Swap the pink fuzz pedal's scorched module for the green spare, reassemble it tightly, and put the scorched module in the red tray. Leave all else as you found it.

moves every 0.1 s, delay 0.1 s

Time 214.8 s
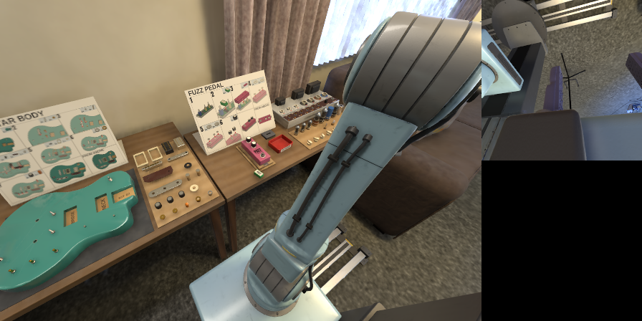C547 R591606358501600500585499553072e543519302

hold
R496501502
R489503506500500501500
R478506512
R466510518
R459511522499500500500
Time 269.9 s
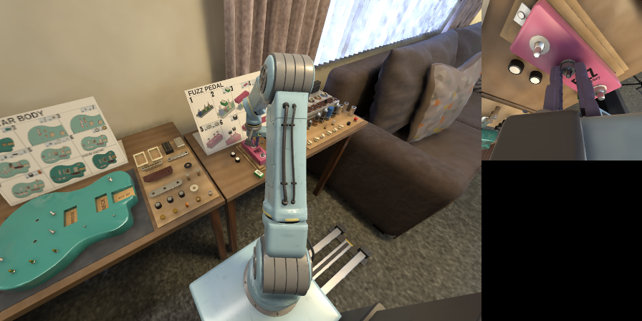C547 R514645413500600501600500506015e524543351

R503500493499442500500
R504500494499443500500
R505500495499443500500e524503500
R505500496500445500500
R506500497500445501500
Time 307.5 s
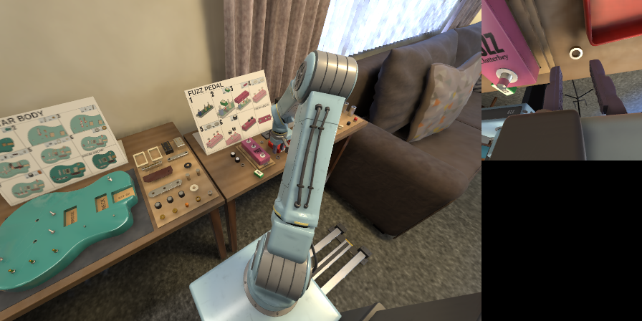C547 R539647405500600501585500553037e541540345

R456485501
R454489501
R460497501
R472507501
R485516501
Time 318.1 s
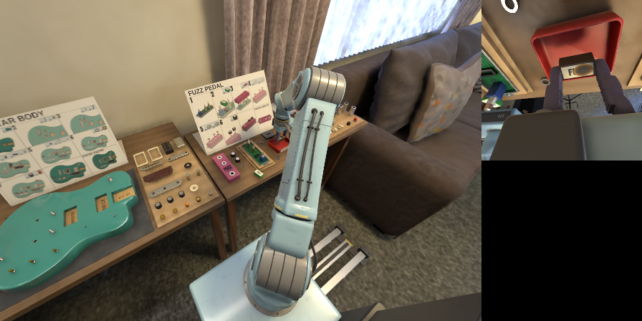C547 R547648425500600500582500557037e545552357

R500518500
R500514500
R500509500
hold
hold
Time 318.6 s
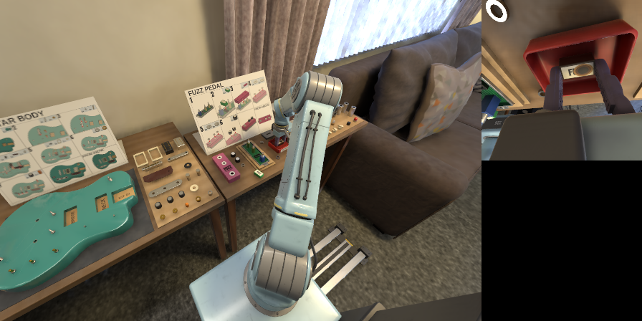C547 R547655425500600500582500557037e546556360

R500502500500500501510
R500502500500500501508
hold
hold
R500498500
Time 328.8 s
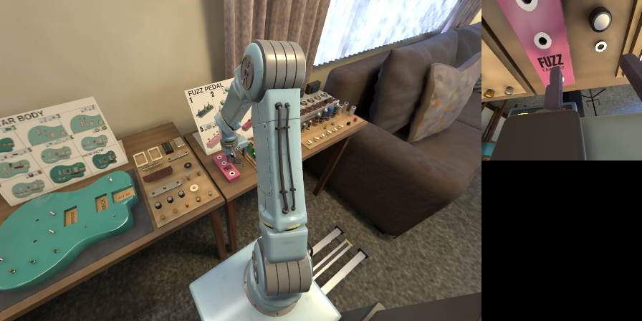C547 R487646387500600500584500554066e513534339

R484502491
R493501496
hold
hold
hold
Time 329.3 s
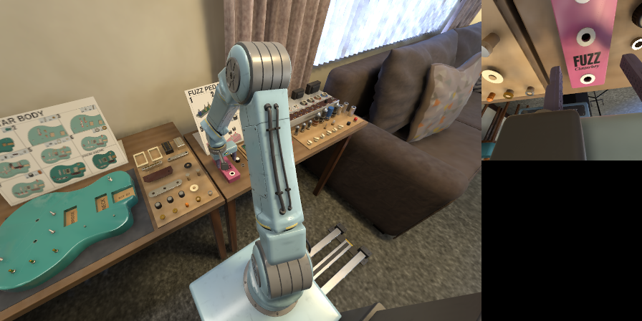C547 R478647383500600500584500554066e507534339

R499505503
R498511506500501500500
R498516505
R498519503
R499517502
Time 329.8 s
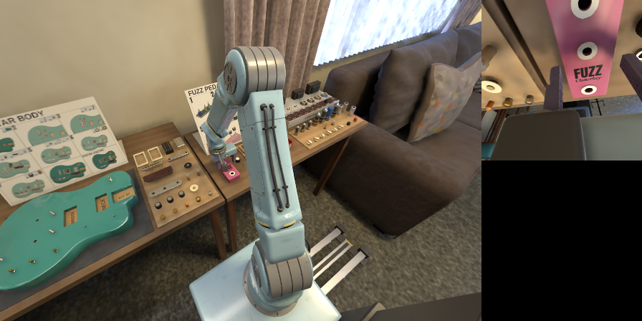C547 R478653385500600500585500553066e506537342

R500512501
R501505500
R502502501
R502500501
hold
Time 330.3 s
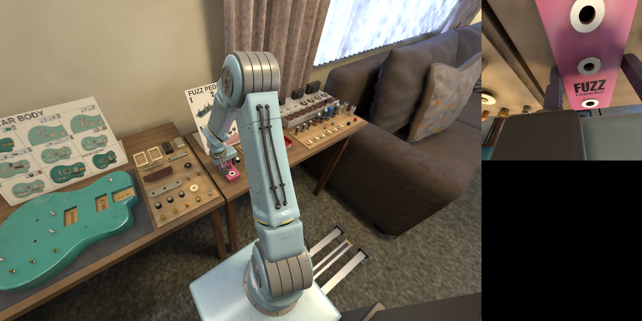C547 R478657385500600500585500553066e505540345

hold
R500500500500500500483
hold
hold
hold
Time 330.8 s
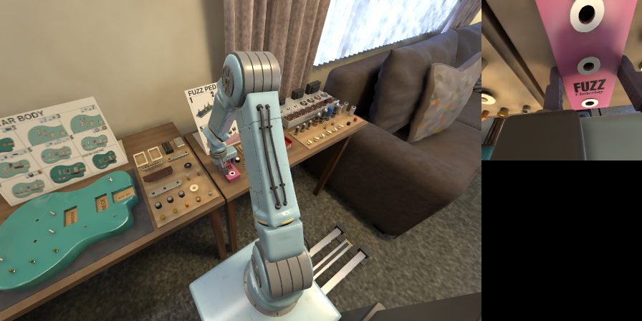C547 R478657385500600500585500553058e505540345

hold
hold
hold
hold
R502493502
R507486504
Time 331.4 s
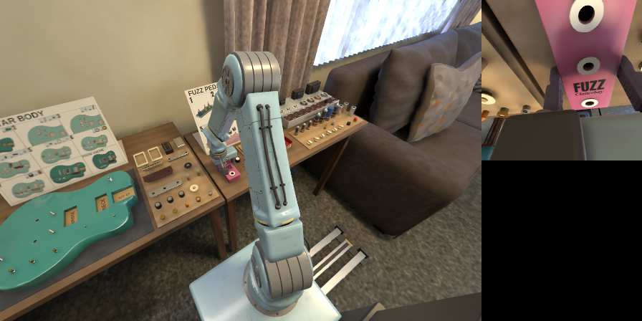C547 R478657385500600500585500553057e505540345

R518477511
R529471519
R537469523
R540472525
R542475526
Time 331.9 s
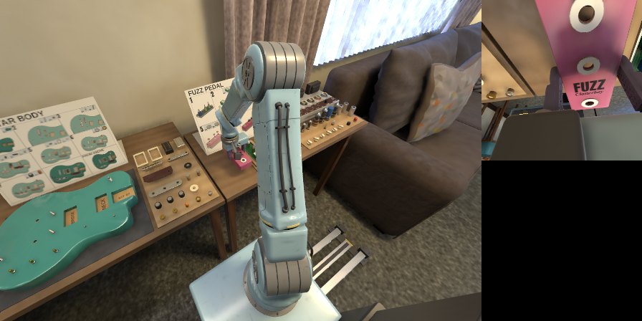C547 R490644393500600500585500553057e514535341

R542478526
R536485523e522503504
R529495519500499500500e518506507
R517510510
R505521503
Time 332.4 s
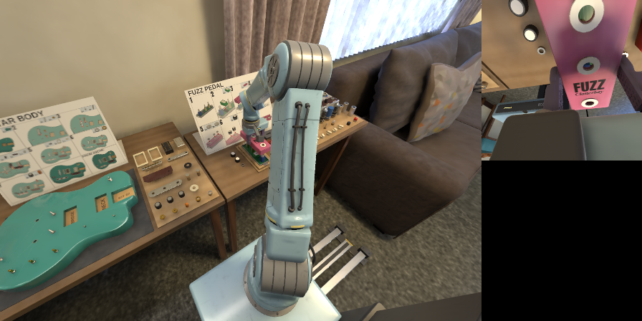C547 R512635406500600500584500554057e526535342

R500522500
R500516500
R500508500
R500502500
hold
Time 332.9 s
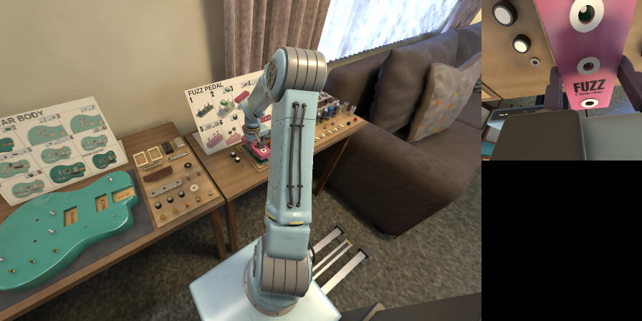C547 R512644406500600500584500554057e527539347

R500500500
hold
R499501500
R499503500
R499504500
R500504500
R500505500
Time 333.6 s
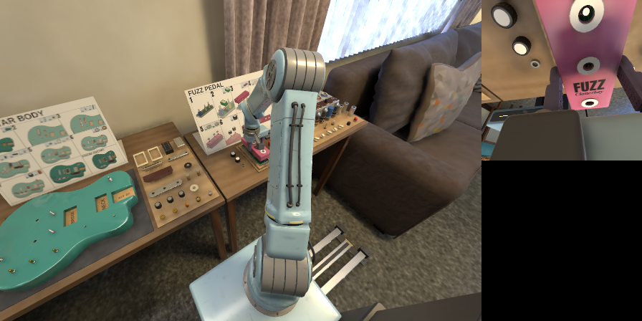C547 R512645406500600500584500554057e527540347

R500505500
R500505500
R500504500
R500504500
R500505500
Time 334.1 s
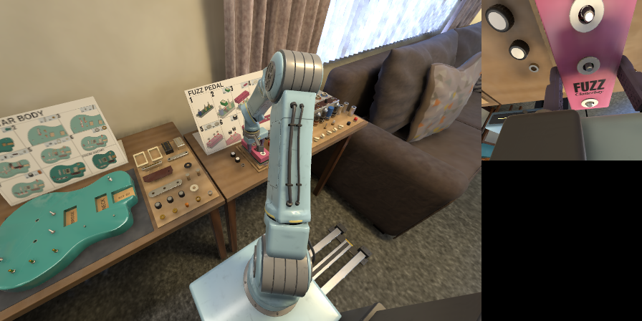C547 R512648406500600500584500554057e527541349

R500505500
R500505500
R500505500
R500505500
hold
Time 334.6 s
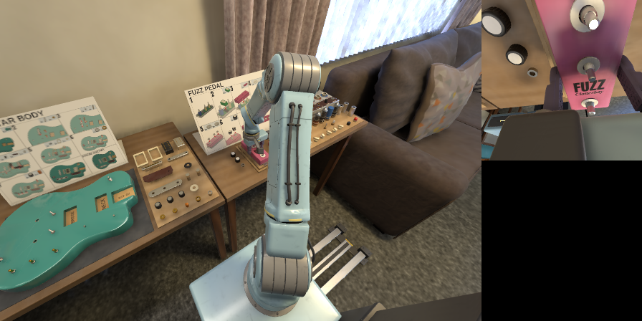C547 R512651406500600500584500554057e527542350

hold
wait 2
R500501500500500500510
R500501500500500500508
hold
hold
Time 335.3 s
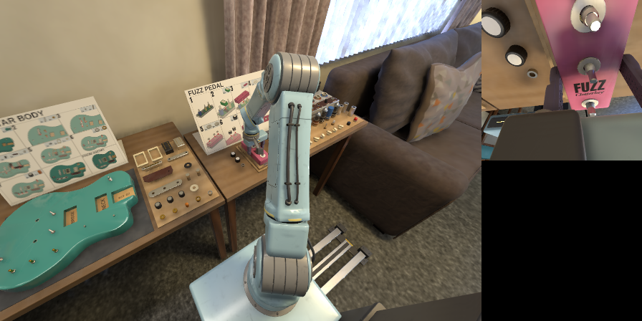C547 R512652406500600500584500554066e526542351

R500499500
R499494500
R499488499
R499481499
R501477500
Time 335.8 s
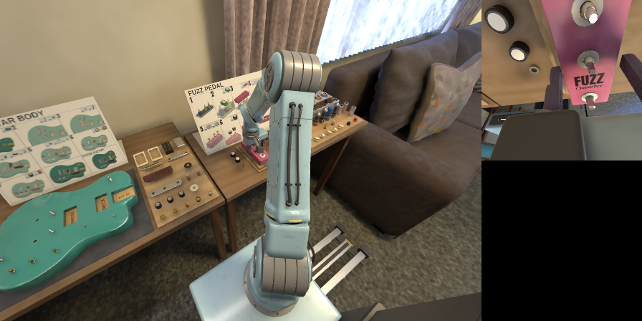C547 R512648406500600500584500554066e526541349

R510479500
R522486499499500500463
R535494499
R544502499500500500500
R547509499
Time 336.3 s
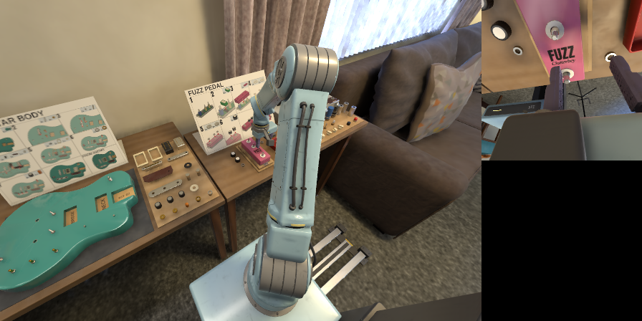C547 R523640406500600500584500554048e531537344

R545514499
R535518499
R523521499
R511520499
R503516500
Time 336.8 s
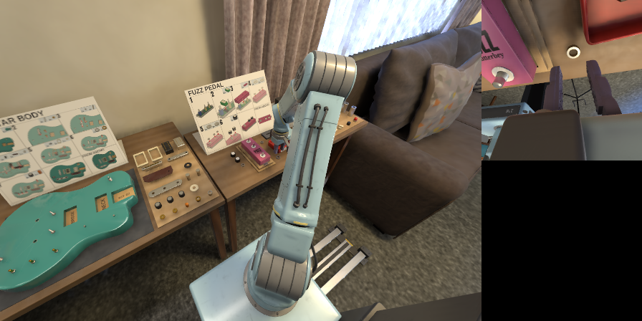C547 R542650405500600500584500554029e542541346

R500509500
hold
hold
hold
R500506499
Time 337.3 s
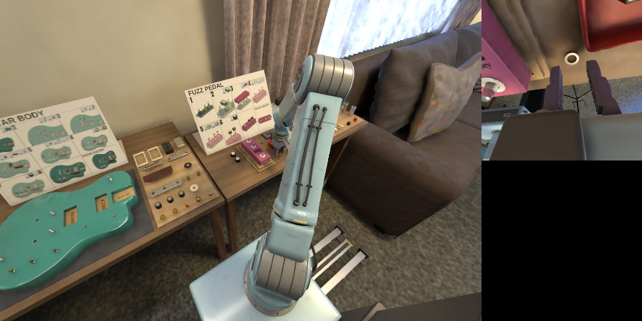C547 R542653405500600500584500554029e542543348

R501512498
R501513499
R501510500
R501506501
R502502501
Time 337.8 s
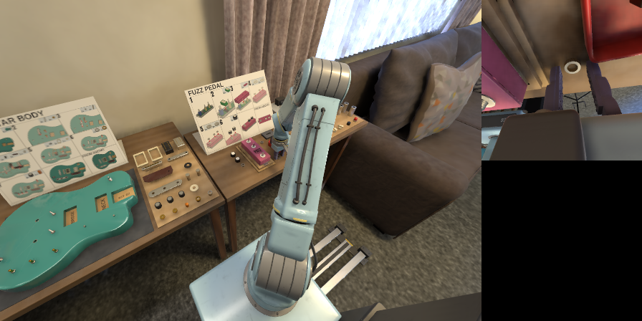C547 R543658404500600500584500554029e543545351

R502500501
hold
hold
R500500500500500500471
hold
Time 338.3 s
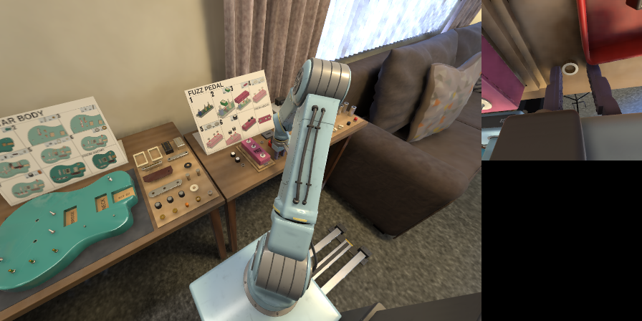C547 R543658405500600500584500554029e543546351

hold
hold
hold
hold
hold
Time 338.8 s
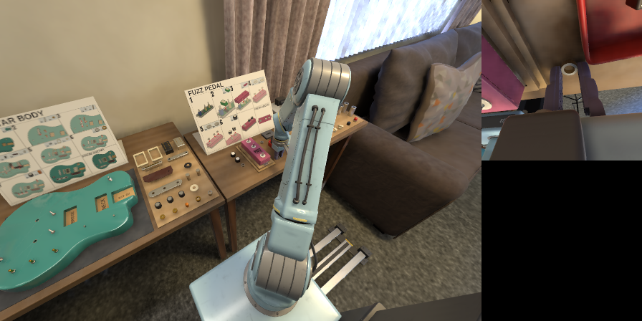C547 R543658405500600500584500554018e543546351

hold
R500494500
R499486499500496500500
R495476497500483500500
R491470496500470501500
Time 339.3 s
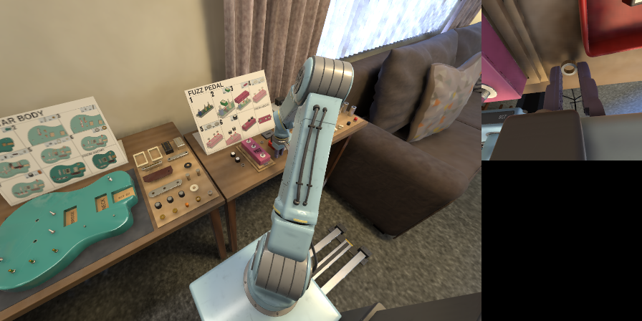C547 R543654404500600500581500558018e543544350

R489473494500459501500
R487481493500454501500
R486486493500451500500e511494489
R486489493500450500500
R486493493500450501500
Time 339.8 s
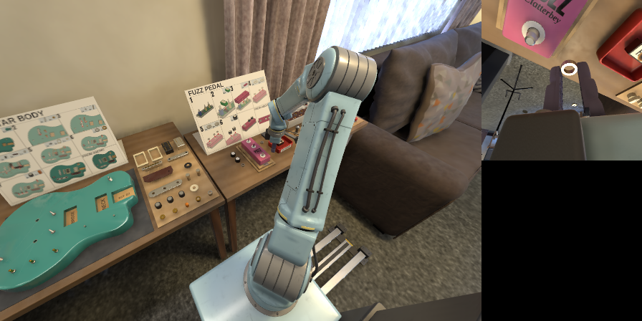C547 R536642401500600500511500599018e547538341

R485495493500451501500
R486496492500452501500
R487498493500455501500
R491500495500467500500
R494501497500478500500
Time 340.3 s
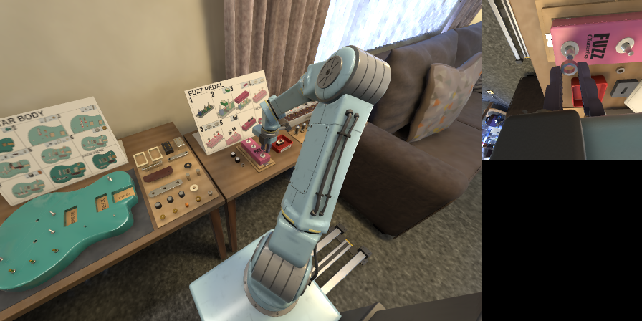C547 R529640397500600500430500572018e551538338

R497500499500489500500
hold
hold
hold
R500502499
R499503499
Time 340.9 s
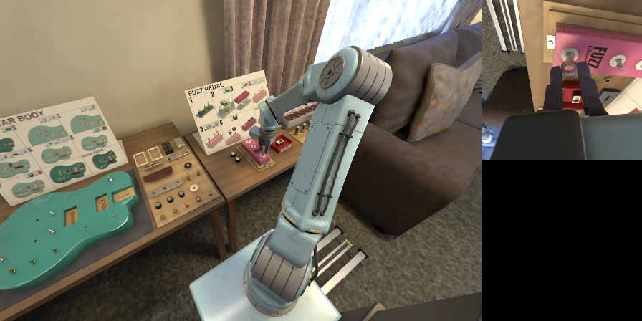C547 R527640397500600500421500561018e552538338

R499504500
R500505500
R501505500
R500505500
R500507499
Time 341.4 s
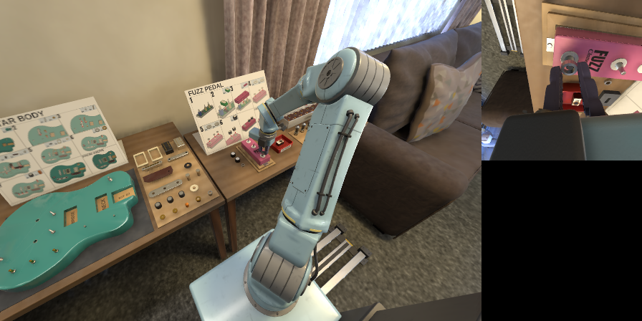C547 R527642397500600500421500561018e552539340

R500508499
R501506499
R501506499
hold
R500503498
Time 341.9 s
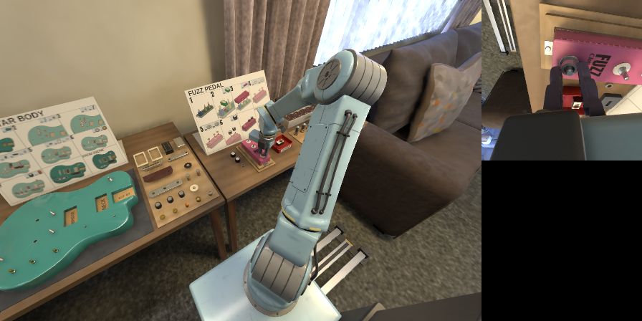C547 R527645397500600501421500561018e552540341

hold
hold
R500501497499512500500
R499501497499526500500
R498502496499540500500
R497502496499551500500
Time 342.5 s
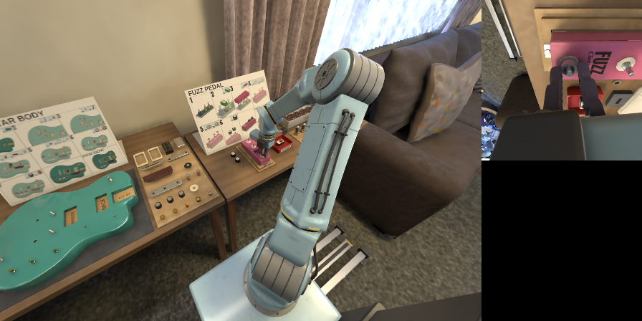C547 R527645397500600500434500575018e550539341

R496502497499556499500
R496502498499557499500
R496502499499556499500
R496502500499558499500e482498502
R497502501499559500500e482499502
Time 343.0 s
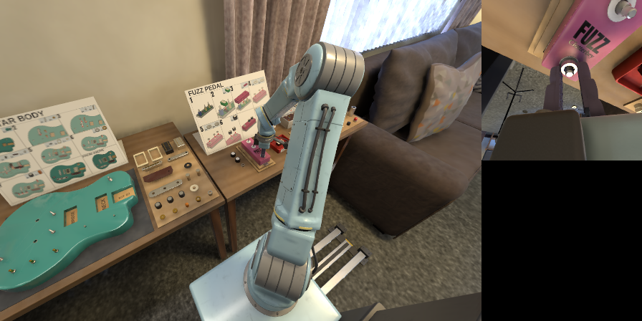C547 R525645396500600501530499596018e539536341

R497502502499560500500
R498502503499559500500
R499502504499559500500
R500502504498559500500
R501502504499560500500
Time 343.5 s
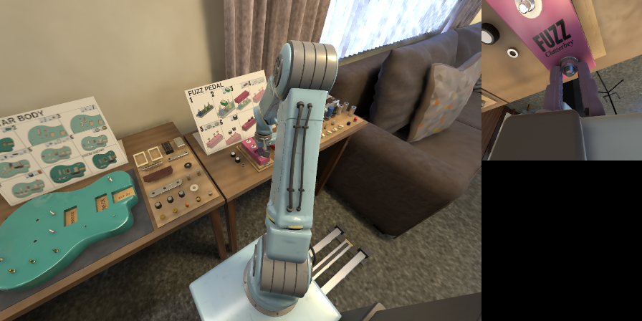C547 R523645398500600501599500516018e528535342

R502502504499560500500
R503502503499559500500
R504502503499559499500e484503503
R505502502499559499500
R506502501499559500500
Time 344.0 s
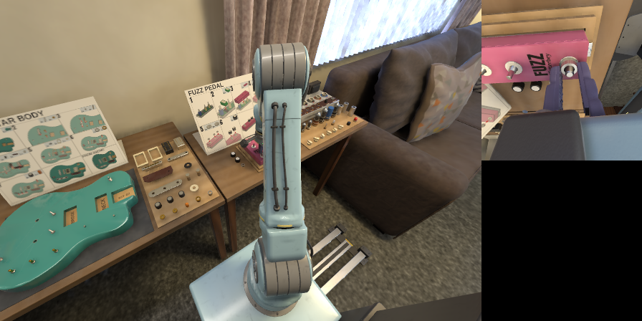C547 R524645400500600500557500418018e518536343

R506502500499559500500
R506502499499560499500
R506502498499559499500
R505502497499549499500
R504502497499537499510
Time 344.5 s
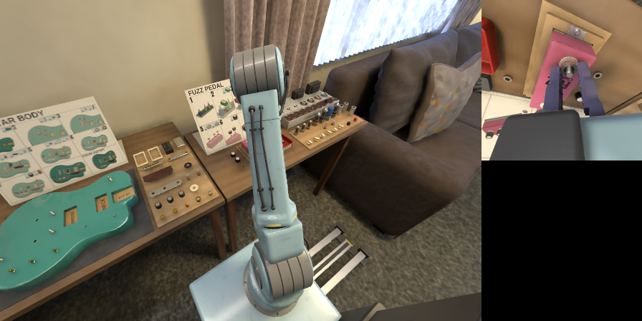C547 R527645401500600500452500412018e507538344

R503502498500522500508
R501502498500509500500
hold
hold
R500500502500490500500
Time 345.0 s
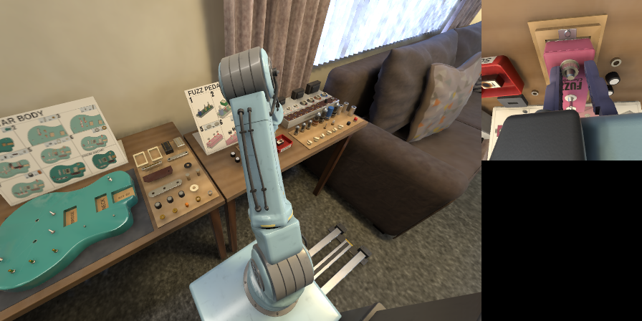C547 R527646400500600500424500435026e503539344

R500499504500477500500
R499499504500462500500
R496500503500449501500
R494500502500443501500
R494500501500442500500
